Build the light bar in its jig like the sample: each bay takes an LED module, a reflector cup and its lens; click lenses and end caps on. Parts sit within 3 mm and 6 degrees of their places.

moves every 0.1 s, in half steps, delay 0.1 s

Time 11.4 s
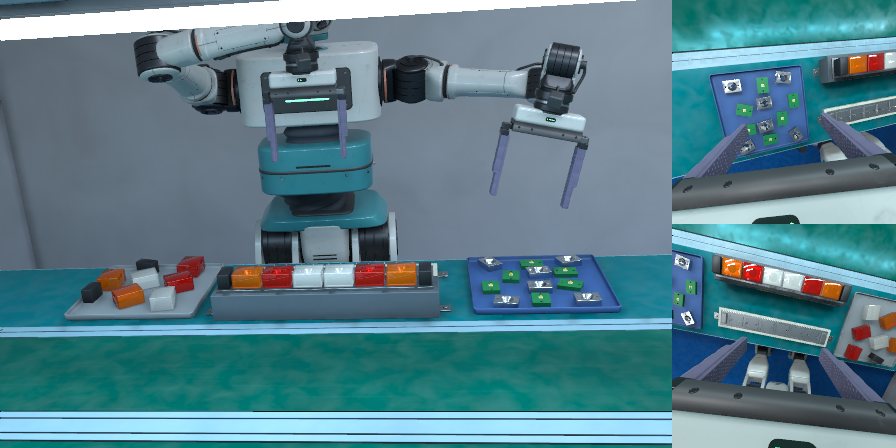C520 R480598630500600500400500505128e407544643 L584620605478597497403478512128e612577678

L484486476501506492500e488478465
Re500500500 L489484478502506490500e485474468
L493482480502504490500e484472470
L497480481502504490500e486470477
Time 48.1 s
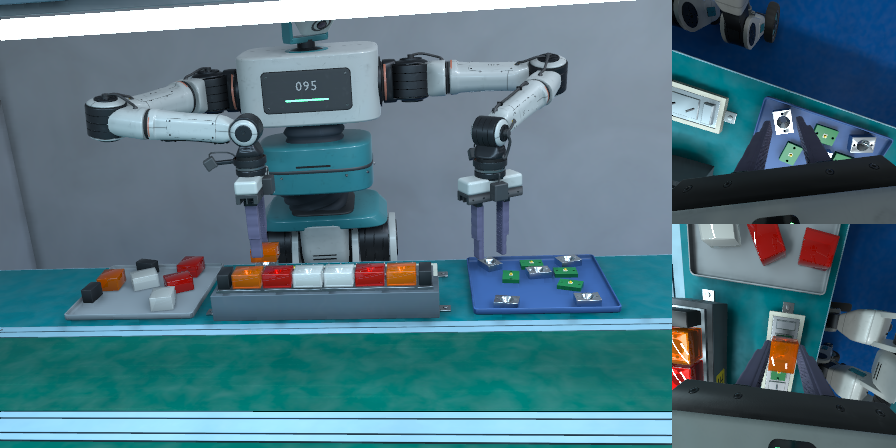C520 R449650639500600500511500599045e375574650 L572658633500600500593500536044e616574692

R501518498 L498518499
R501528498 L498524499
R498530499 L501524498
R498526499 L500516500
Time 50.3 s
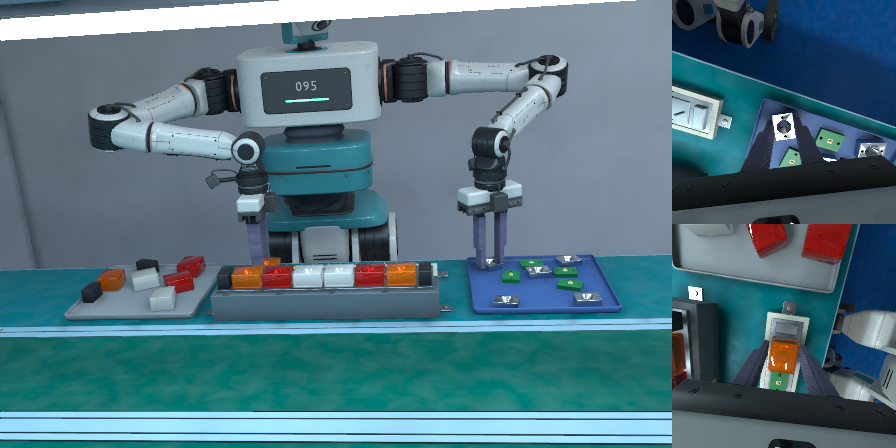C520 R449660639500600500511500599053e375579650 L572664633500600499594500535033e616575690

R494460498500498500500 L493460501500498500500
R468460494500488500500 L468460500500488500500
R438472488500478500500 L436472503502478501500
R412484484502474501500 L411480501500472500500
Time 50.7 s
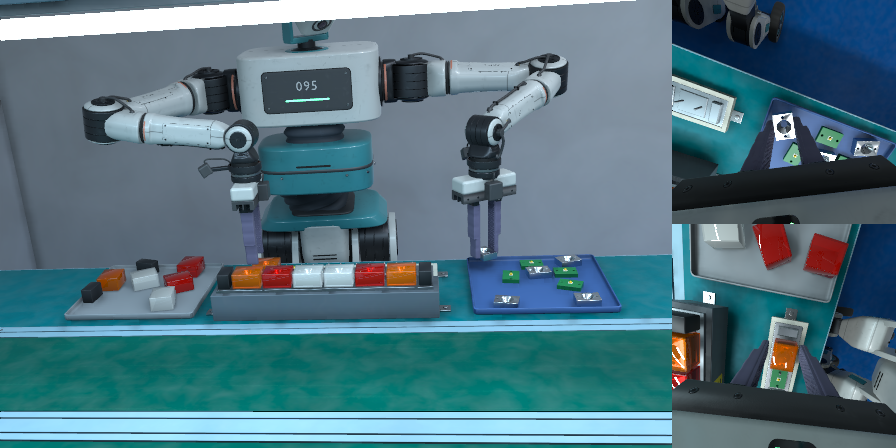C520 R442652637500600500502500600053e369575655 L564656633500600499590501543033e615574687

R400492481502472501503e464496537 L397484504500470500500e473486418
R394498479500470500500e438490574 L393488504502470501500
R393502481499470497500 L393490503502470501500
R403506485498472499500 L393492504499470502500
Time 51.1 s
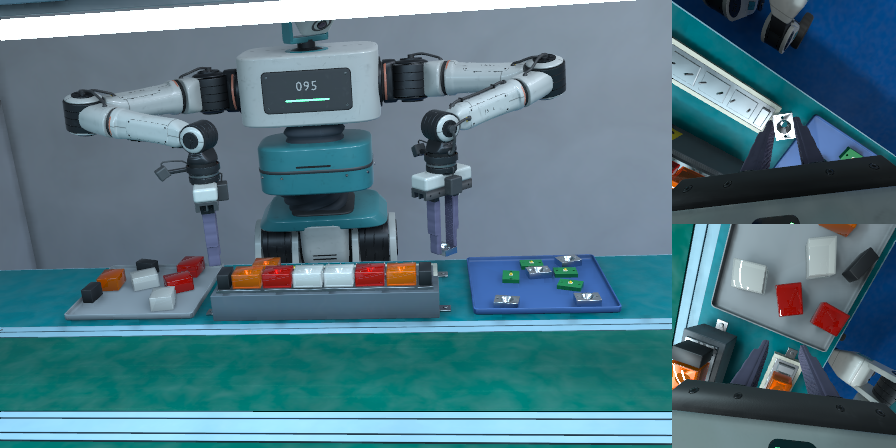C520 R418651633501600500480500598056e354573672 L541653634501600500578499563033e607571667

R420510485499472502500 L393494504499470502500
R441514487501476503500 L393494504499470502500
R461516491499482502500 L392494502499470502500e419492418
R480512496499490502500 L393496504501470503500
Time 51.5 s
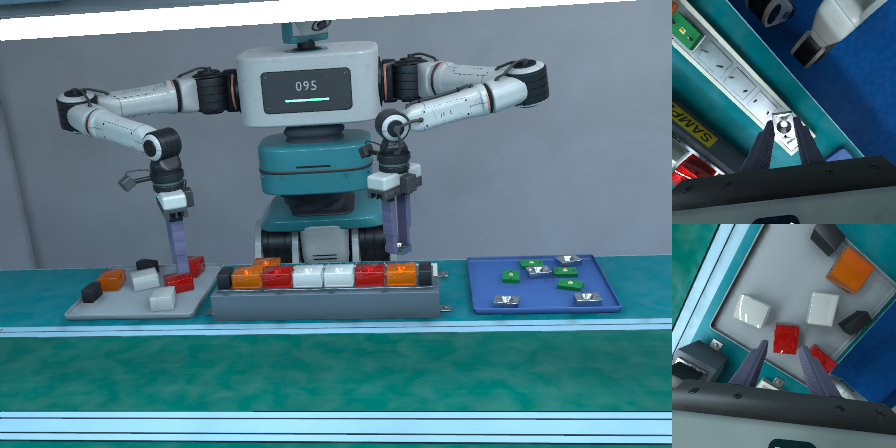C520 R405654631500600500463500593056e349574680 L517652635501600499561500579033e590571647

L393498504501470503500
L393500504499470502500
R500500500500500500500 L393498503499470502500
L393500504499470502500e395504462
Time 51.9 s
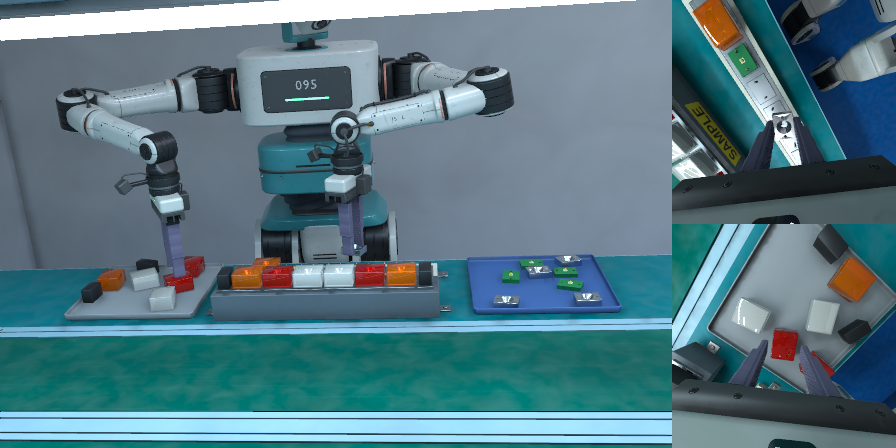C520 R404655631500600500461500592056e349574680 L496652636500600500544500590033e573571637

L393502503499470502500e395498471
Re500496500 L404504503499470502500e404504481
R500498500 L419506502499470502500
L439510501499474502500
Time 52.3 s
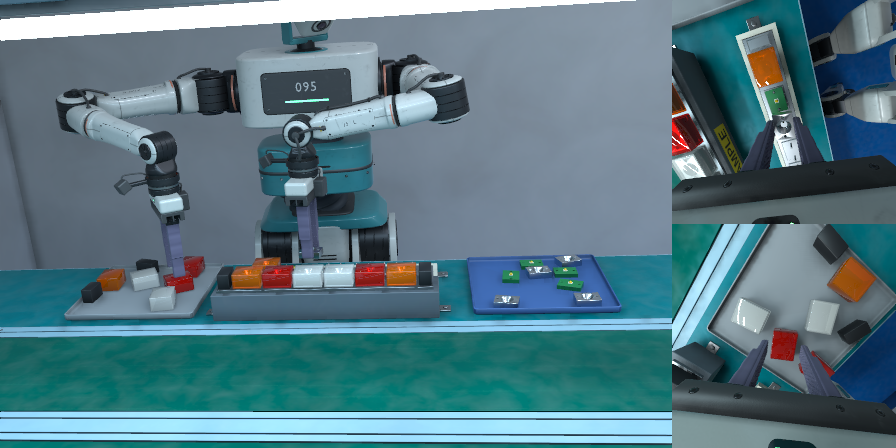C520 R404654631500600500461500592056e349574681 L474652637501600500522500597033e550572630

L459512501499482502500
L478508500499490502500
hold
L500500500
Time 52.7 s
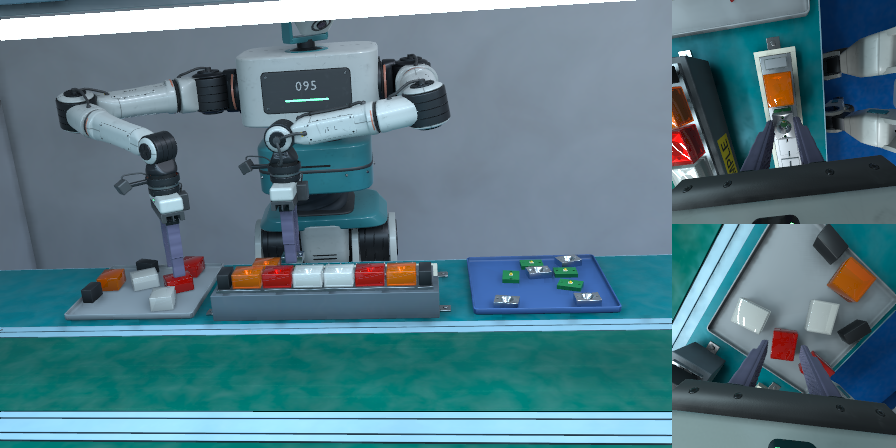C520 R404655631500600500461500592056e349574681 L466654637500600499510501599033e540574629

hold
hold
L502504501
L502508501
L500510500
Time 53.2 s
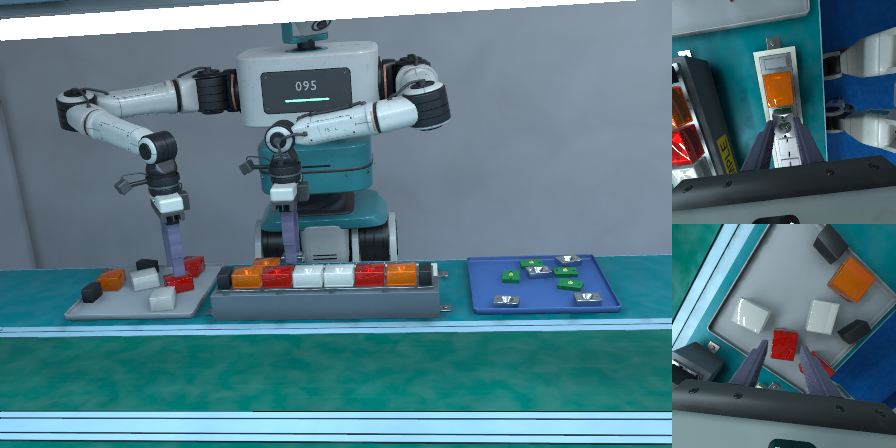C520 R404654631500600500461500592056e349574681 L466655637500600499510501599033e540575629

L500510500
L500510500
L500510500
L500512500
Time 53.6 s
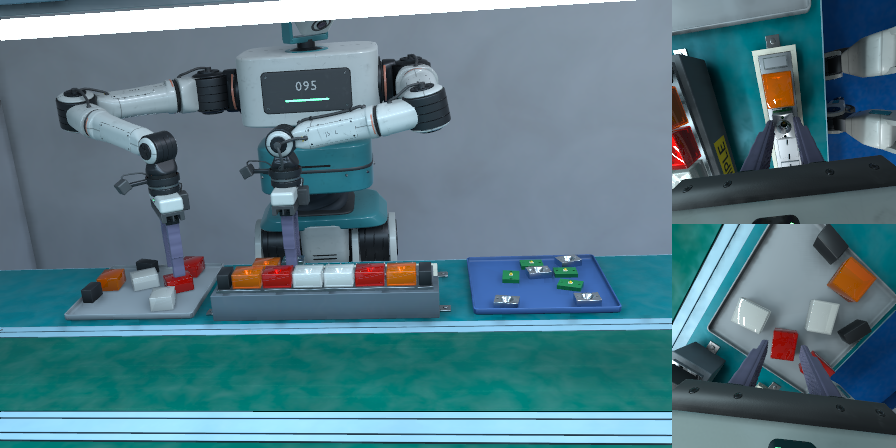C520 R404654631500600500461500592056e349574681 L466657637500600499510501599033e540576629

L500510500
L500508500
L500504500500502500510
L500502500500502500508
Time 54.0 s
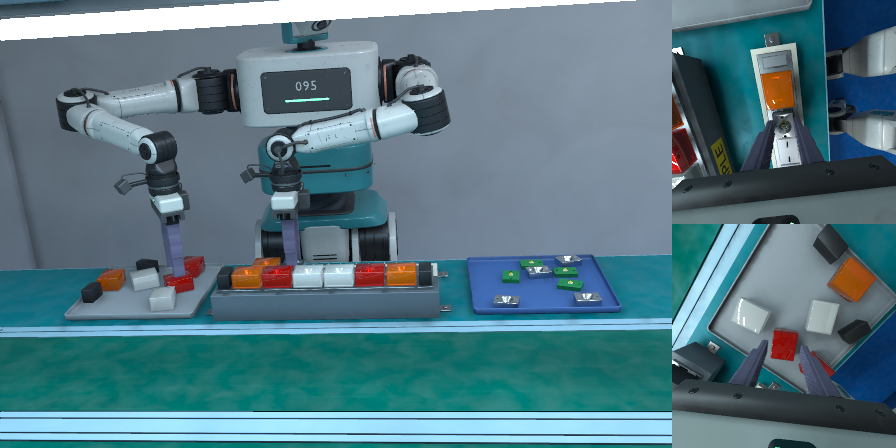C520 R404654631500600500461500592056e349574681 L466659637500600500511500599033e540577629

L500502500500500500500
hold
hold
hold
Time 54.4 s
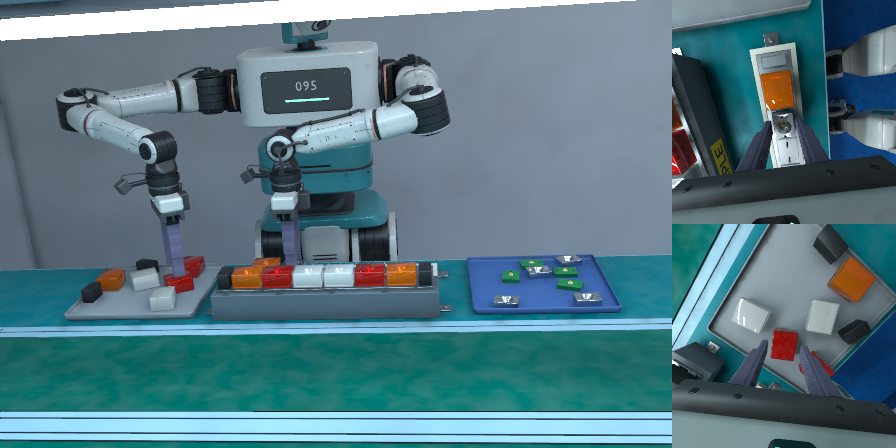C520 R404655631500600500461500592056e349574681 L466659637500600500511500599041e540577629

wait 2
L500478500
L505458498
L533464492500502500500
L565478483500506500500
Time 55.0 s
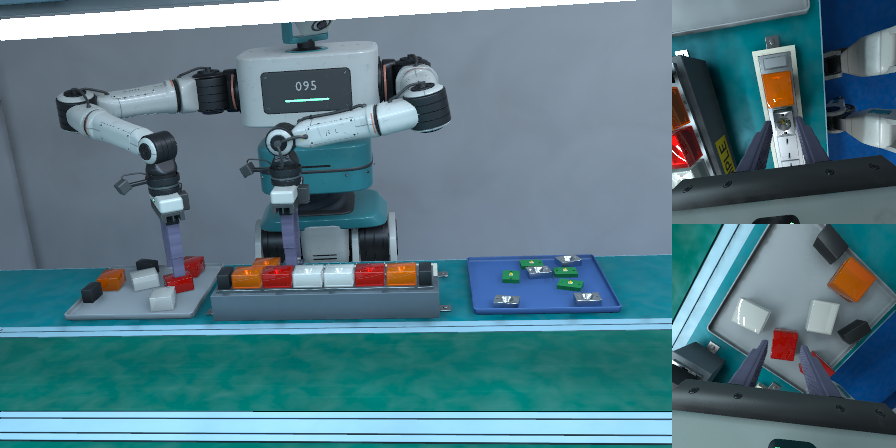C520 R404655631500600500461500592056e349574681 L467654637500600499511501599041e543574629

L589488477500508500500e588486512
L600494475501508498503e600484519
L605496473501506498500e601492527
L605498473501506498500e598496535
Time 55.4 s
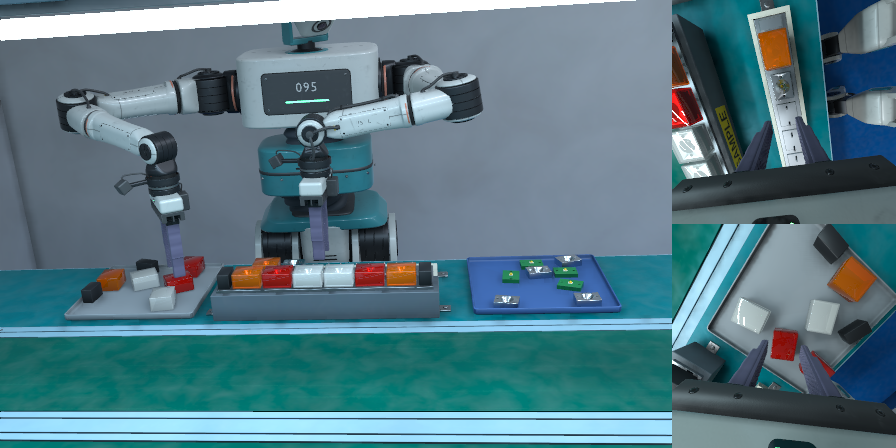C520 R404654631500600500461500592056e349574681 L485651632500600499516501599041e559572632

L605502473501508498500e593498542
L605500473501508498500e588492548
L605500473501508498500
L605502473501506498500
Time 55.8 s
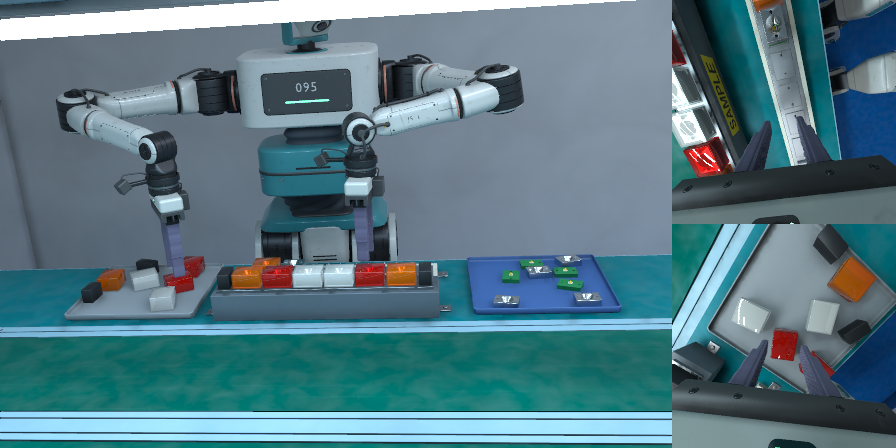C520 R404655631500600500461500592056e349575681 L511651625500600500522501597044e586571644

L605502473500506500500
L607504474500508500500
L607504474499508497500e553498560
L605504473499508497500e544496556
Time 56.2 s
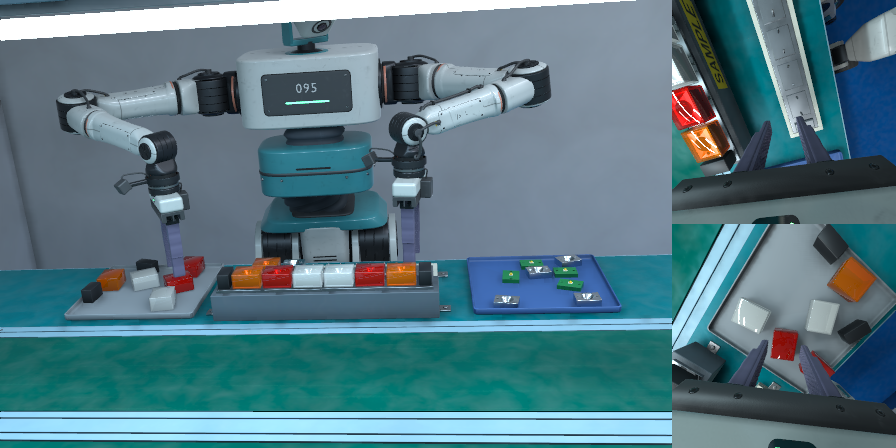C520 R404654631500600500461500592056e349574681 L535652619499600500528500596044e601572659

L604504471501506498500e538502552
L605506473501506498500e533504552
L605506473499508497500e527502545
L605506473498508499500e520500540
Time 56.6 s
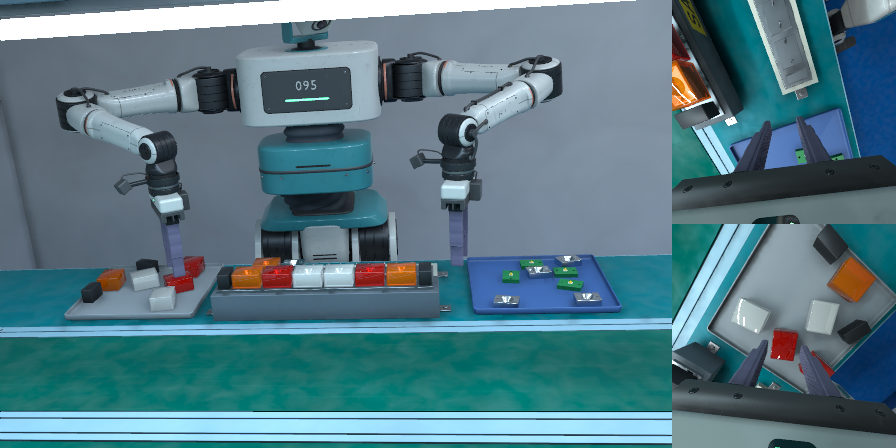C520 R404655631500600500461500592056e349574681 L559653613500600500533500594044e608572670

L605506473500508500500e517502533
L605508473501508498500
L605508473499506497500
L603510474498506499500
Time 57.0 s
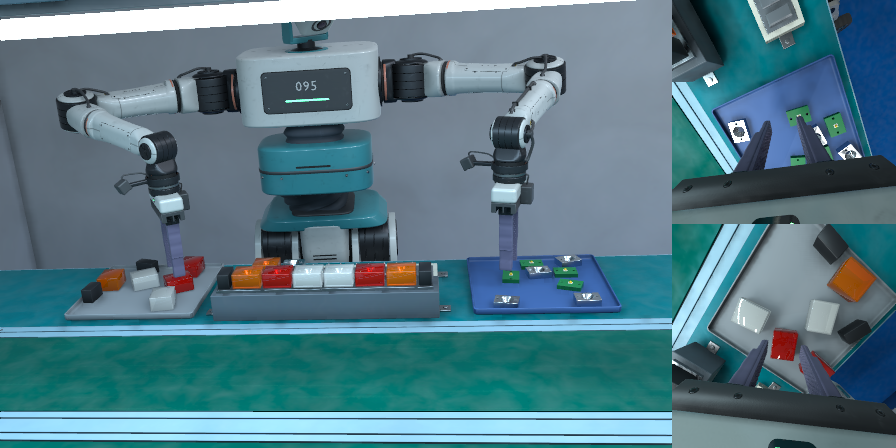C520 R404655631500600500461500592056e349574681 L582654607500600500539500592044e611573676

L591512476498508499500
L580512478499508497500
L561512483499506497500
L541512488499504497500
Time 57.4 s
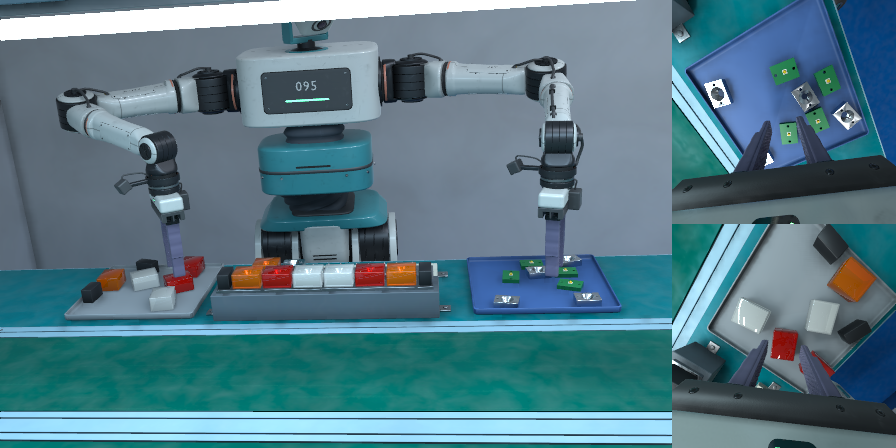C520 R404654631500600500461500592056e349574681 L602657602499600500543500590044e611575675

L519508495
L505504498500502500500
hold
hold
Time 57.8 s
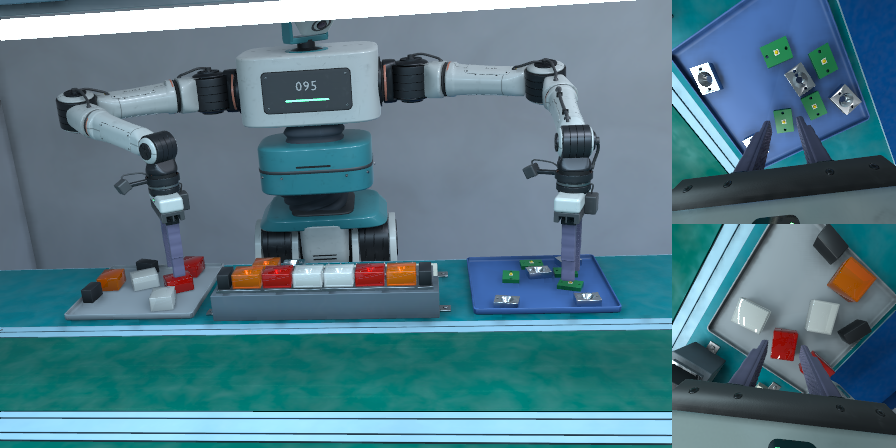C520 R404655631500600500461500592056e349574681 L605659601500600500545500589044e610575674

R500508500 L500508500
R500518500 L500516500
R500528500 L500524500
R500532500 L500526500
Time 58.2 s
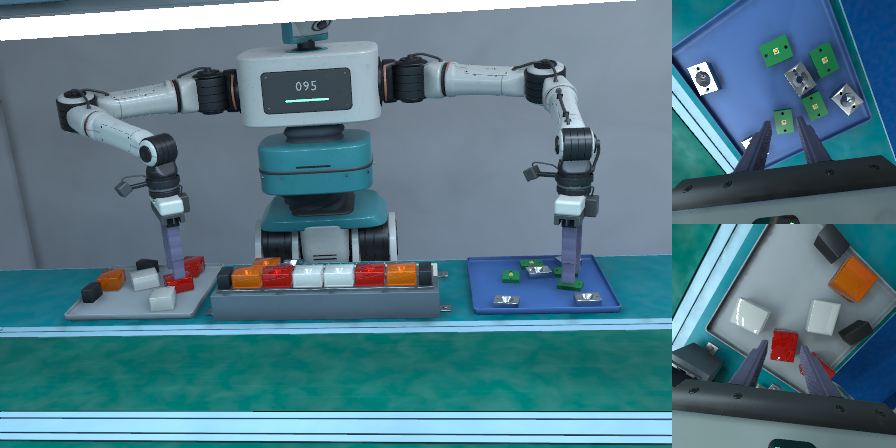C520 R404657631500600500461500592056e349575680 L605661601500600500545500589044e610576674

R500522500 L500518500e499498497
R502510501 L500508500
L498502499
hold
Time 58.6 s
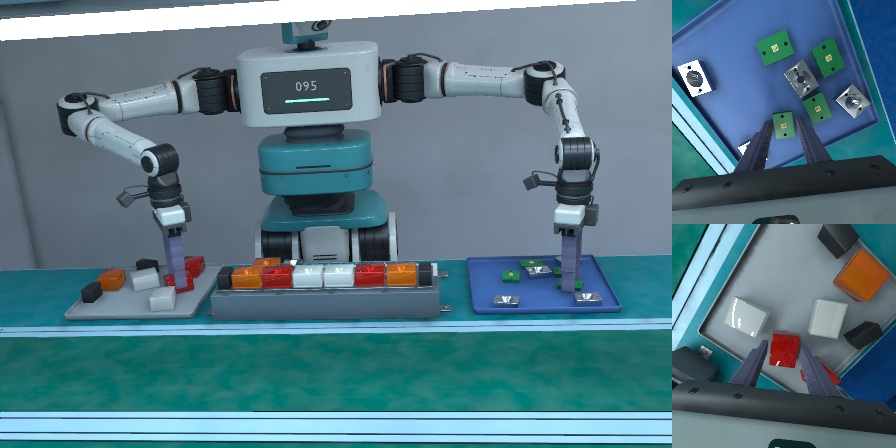C520 R404661631500600500461500592056e350576680 L605664601500600500545500589044e610576673

hold
R498500499500500500460 L500500500500500500460
R498500499500500500460 L500500500500500500460
R500500500500500500460 L500500500500500500460
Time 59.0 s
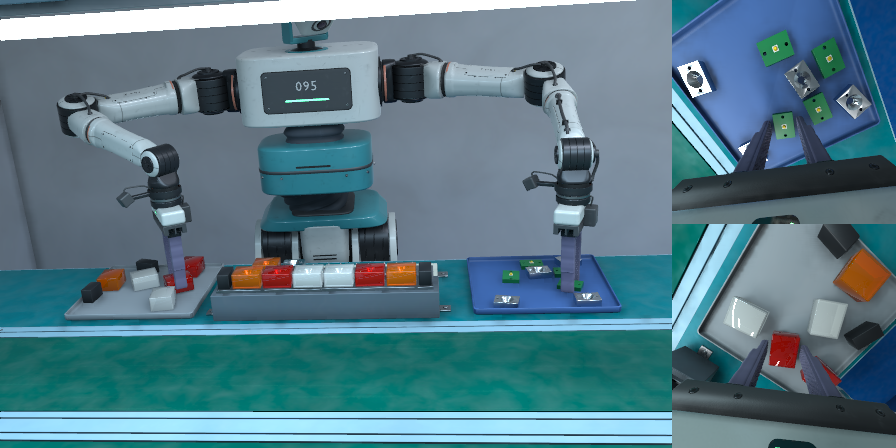C520 R404661631500600500461500592056e350576680 L605664601500600500545500589044e610576673

hold
R500500500500500500460 L500500500500500500462
R500500500500500500490
R500500500500500500490
R500500500500500500490
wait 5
L500478500
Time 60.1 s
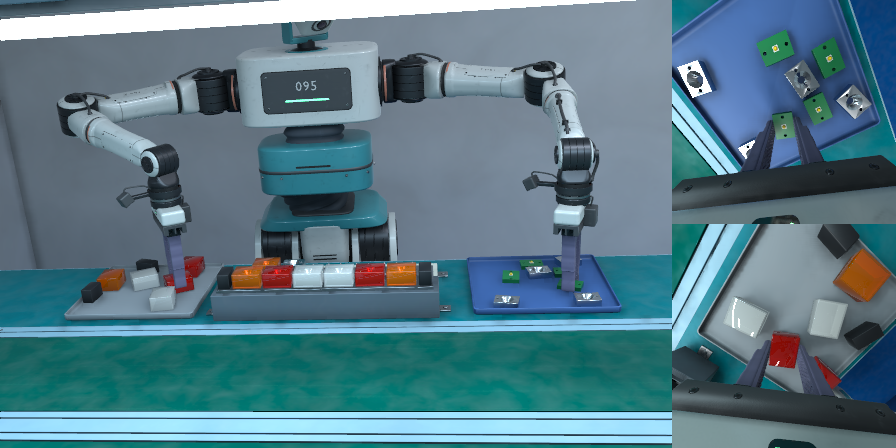C520 R404661631500600500461500592045e350576680 L605664601500600500545500589033e610576673

L495460502
L468462509500496500500
L439472517500492500500
L416480522500492500500
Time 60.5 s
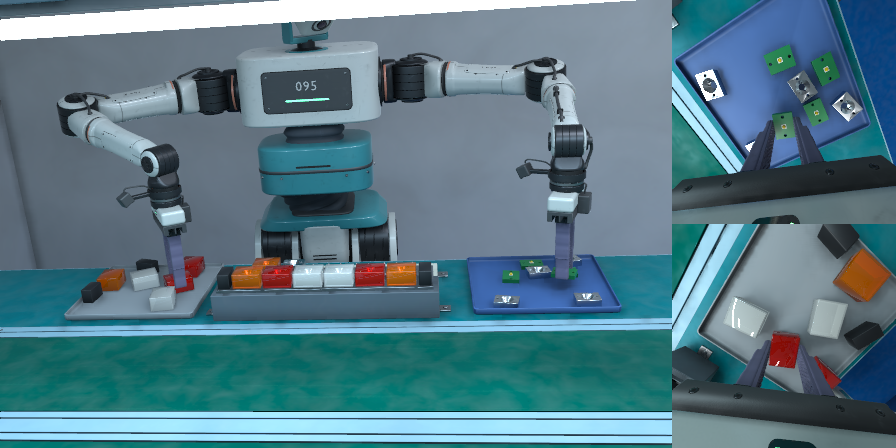C520 R404661631500600500461500592045e350576680 L598657603500600499543501590033e611574676

L402486525500492500500
L396490527502492501500e496492490
L396492527502492501500e494492483
R500500500e498498499 L396494527501492503500e490494477
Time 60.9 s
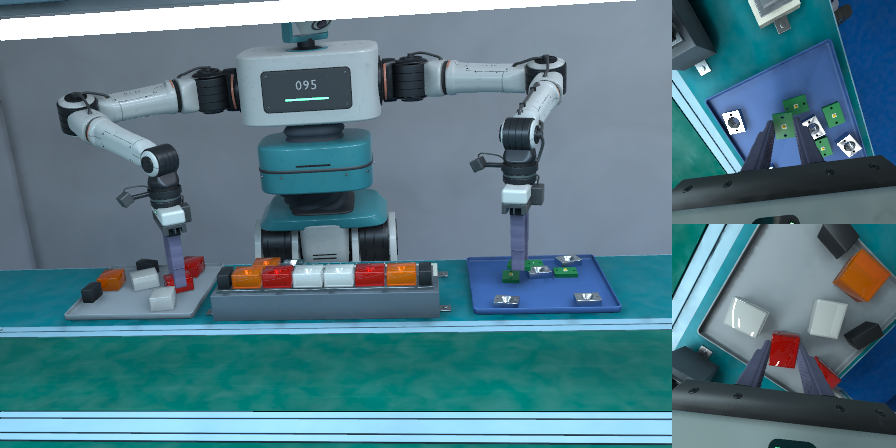C520 R404661631500600500461500592045e350576680 L576654609501600499537501593033e611573675

Re499504502 L396496529501492503500
L396494527502492501500
L396494527502492501500
L396496527501492503500
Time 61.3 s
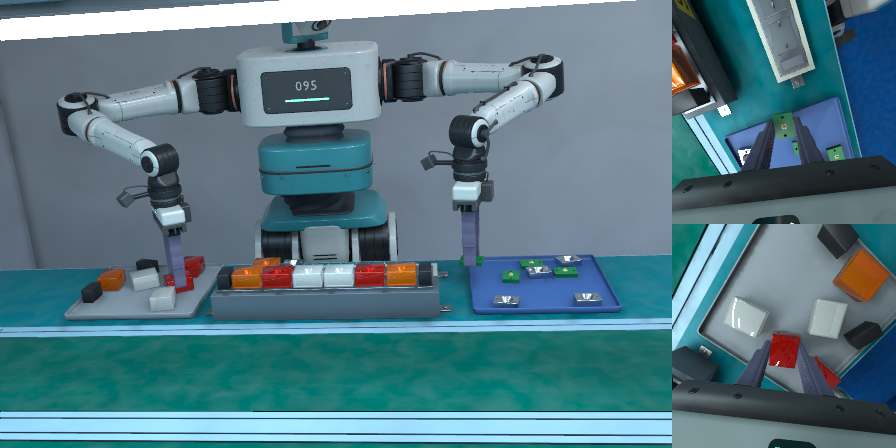C520 R404661631500600500461500592045e350576680 L553653615501600500531500595033e606572666

L398496528499492502500
L396496527500492500500
L396498527502492501500e449494439
L396500529501492503500e439496437
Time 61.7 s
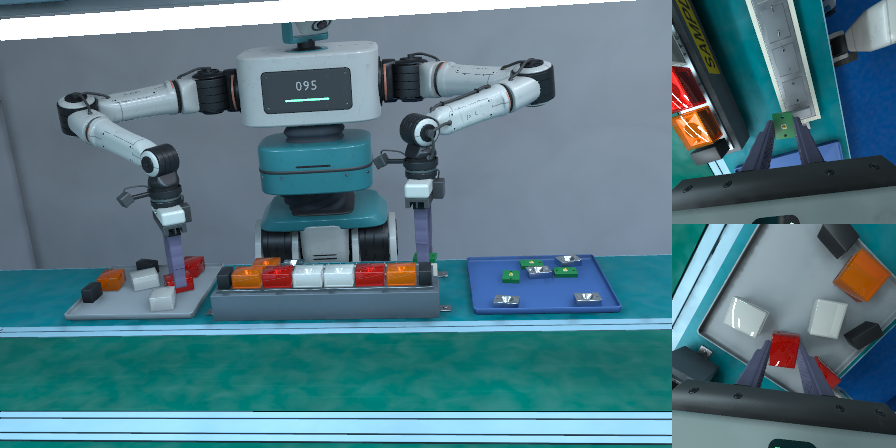C520 R404661631500600500461500592045e350576680 L530652622501600500525500597033e596571653

L396498527499492502500e435498442
L396500527499492502500e429502441
L398500528502492501500e420504447
L396500527500492500500e411500447
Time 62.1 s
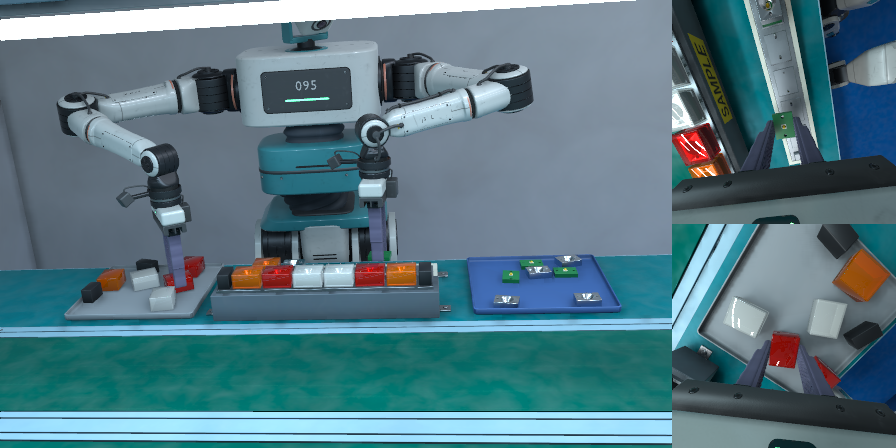C520 R404661631500600500461500592045e350576680 L507652628501600500519500598033e579571640

L398504528500492500500e408506455
L407502523499492502500e419506465
L422508523501492503500e430510476
L442510516501494503500
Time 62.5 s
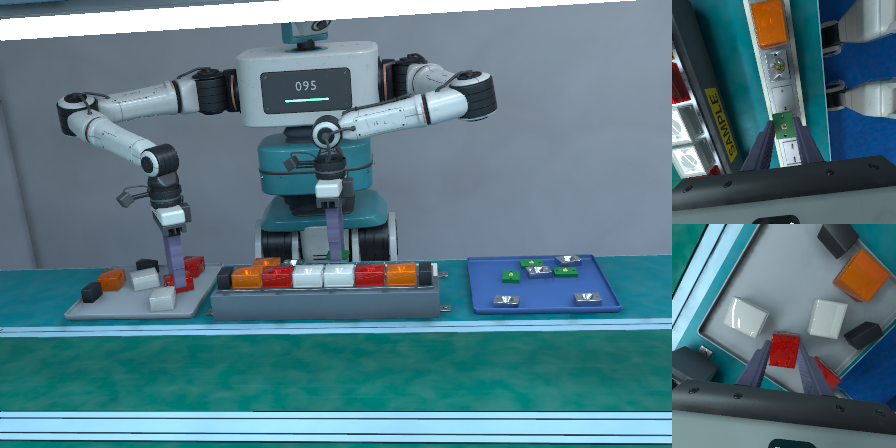C520 R404661631500600500461500592045e350576680 L486653634501600500513500599033e560573632

L459512512499496502500
L478508506
L495502502
hold
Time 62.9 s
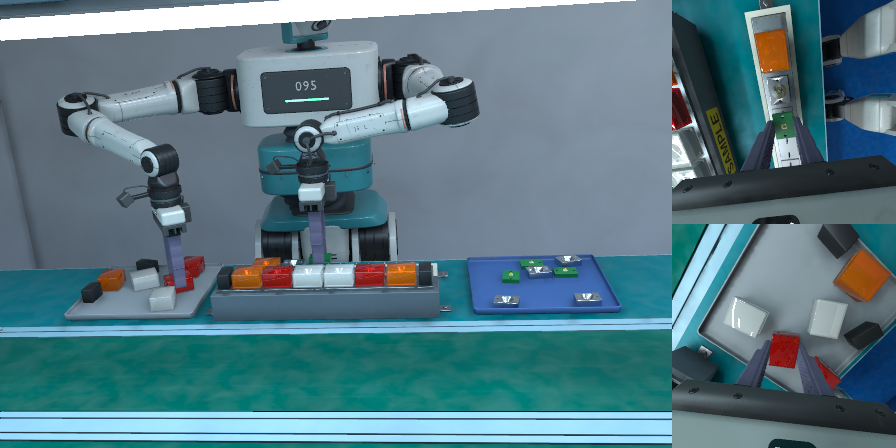C520 R404661631500600500461500592045e350576680 L481655635500600500511500599033e555574631

hold
hold
L501504498
L501508498
L500510500
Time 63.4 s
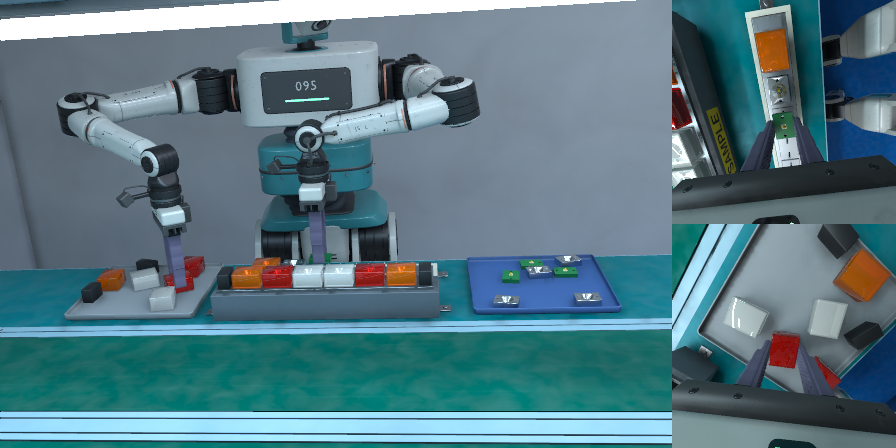C520 R404661631500600500461500592045e350576680 L481656635500600500511500599033e555575631

L500510500
L500510500
L500510500
L500510500
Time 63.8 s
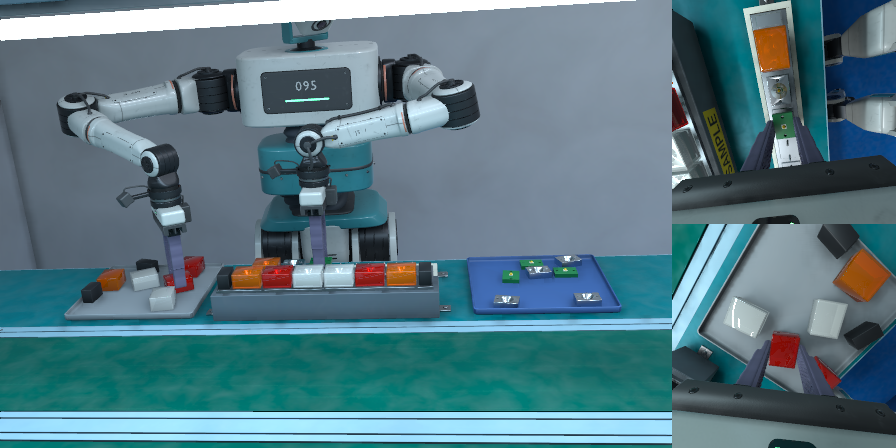C520 R404661631500600500461500592045e350576680 L481658635500600500511500599033e555576631

L500510500
L500510500
L500510500
L500508500
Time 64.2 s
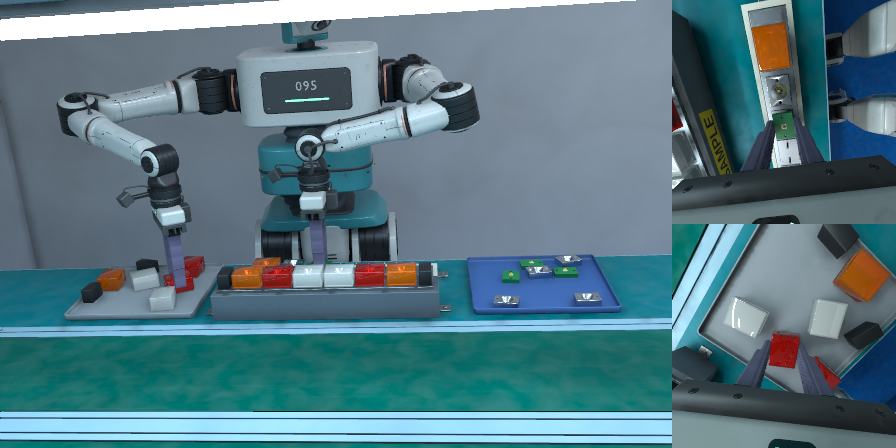C520 R404661631500600500461500592045e350576680 L481660635500600500511500599033e554577631

L500508500
L500508500
L500506500500500500510
L500502500500500500508
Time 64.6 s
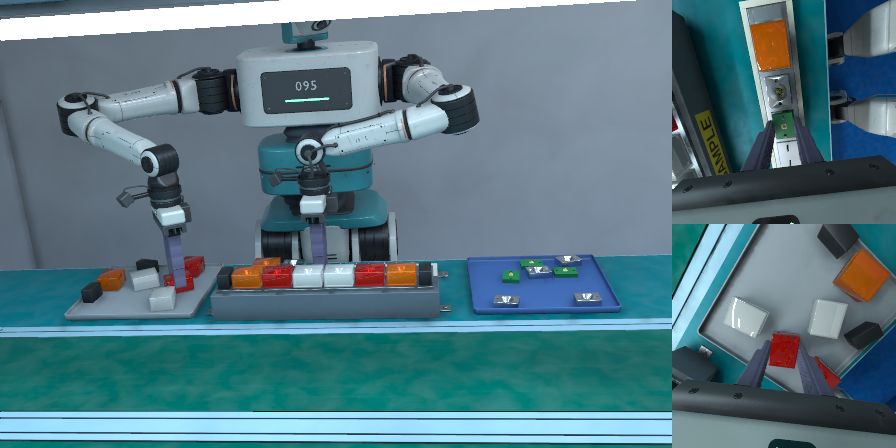C520 R404661631500600500461500592045e350576680 L481662635500600500511500599033e554578631

hold
hold
hold
hold
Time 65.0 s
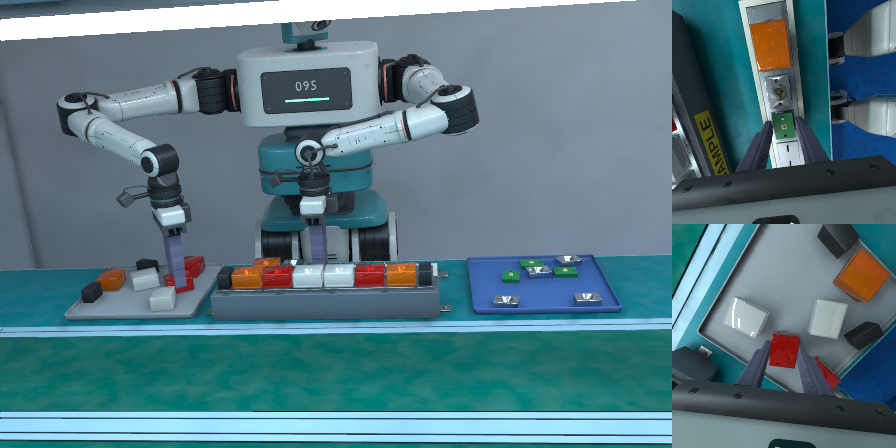C520 R404661631500600500461500592045e350576680 L481662635500600500511500599041e554578631

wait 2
R500480500 L500480500
R504460501 L504460500
R524454510500506500500 L529460492
R548458519500514500500 L555472486
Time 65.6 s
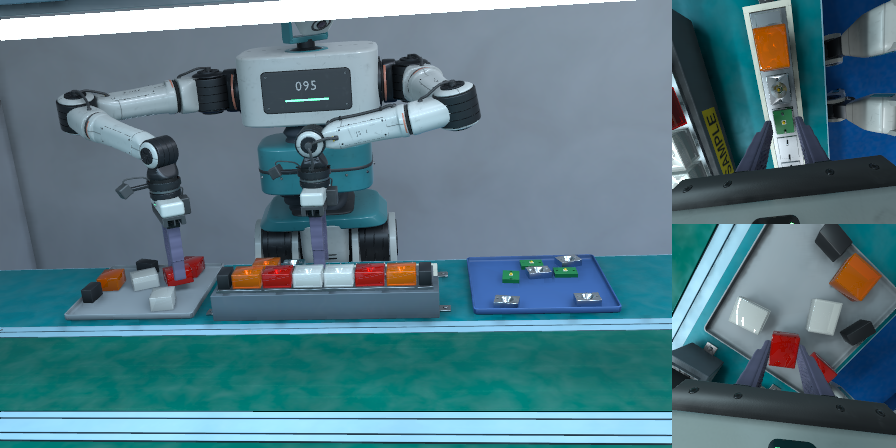C520 R406654631500600500463500593045e350574680 L483656634500600499511501599041e558575631

R574466525500518500500 L582484479
R589472525500520500500 L597492474e589482536
R596478523502520501500e545488430 L601496469
R600484519503520499500e559486422 L600496467
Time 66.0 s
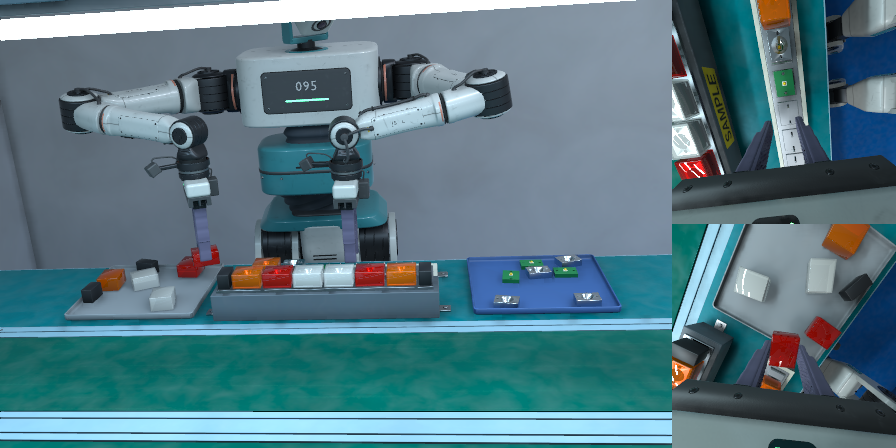C520 R425648637499600500477500597045e357572668 L503653629500600499511501599041e577572639

R602490515501522498500e567494424 L600498467
R602494509499522497500e571496429 L600500467
R602498504499520497500 L600502465
R601500500501520498500 L601500463
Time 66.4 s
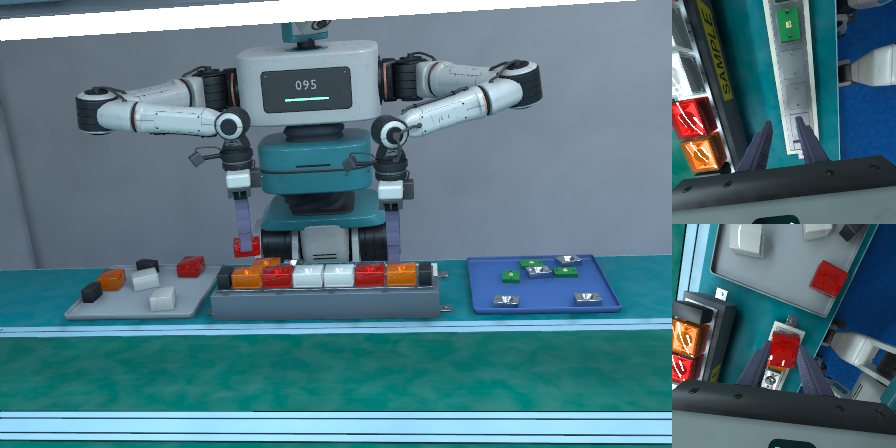C520 R444646639500600500491500600045e369571655 L523653622500600500511500599041e590571648

R590504495500520500500 L597498461
R577510492500520500500 L597502461
R555518492499516497500 L598502460
R533522494499512497500 L598502460
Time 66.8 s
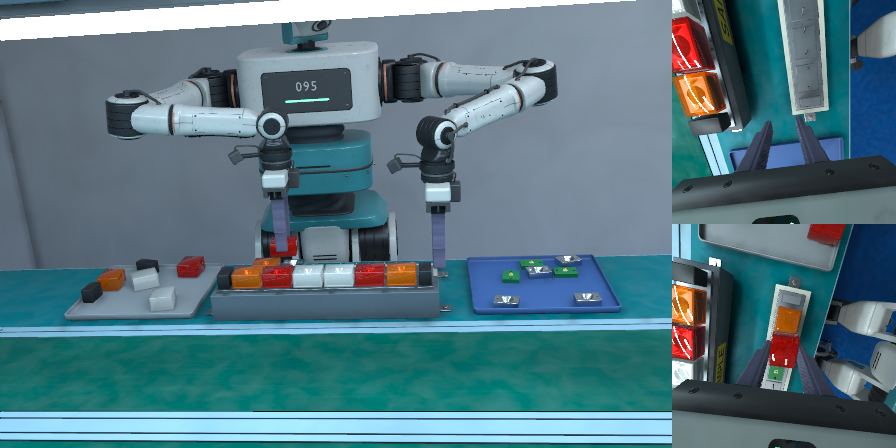C520 R463648638499600500507500600045e388572643 L545653613499600500511500599041e601572659

R515514495 L596502459e519496529
L596504459e510494517
L595504456
L595506456
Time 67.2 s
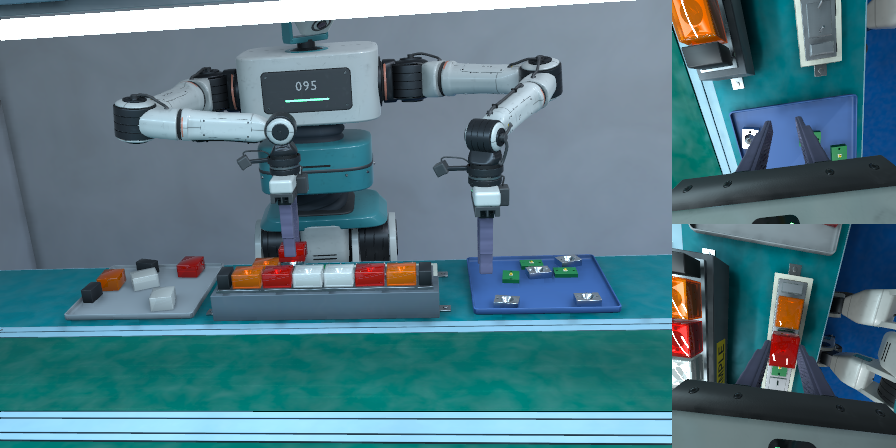C520 R466650637500600500511500599045e392574641 L567654604499600500511500599041e606572666

R500500500500502500500 L596506454
L595506452
L593506451
L590508452
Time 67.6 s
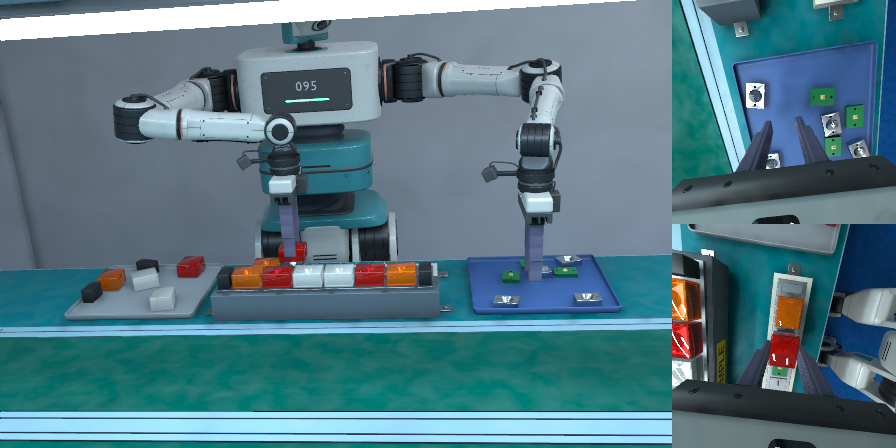C520 R466650637500600500511500599045e392574641 L590655592499600500511500599041e605574665

L581508455
L568510460e476504469
L551512469
L535510477
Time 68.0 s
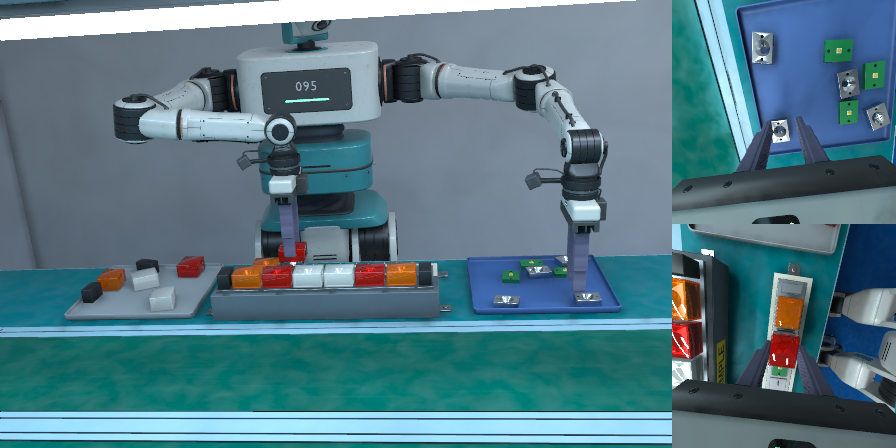C520 R466650637500600500511500599045e392574641 L606657584499600500511500599041e600576657

L518508488
hold
hold
hold
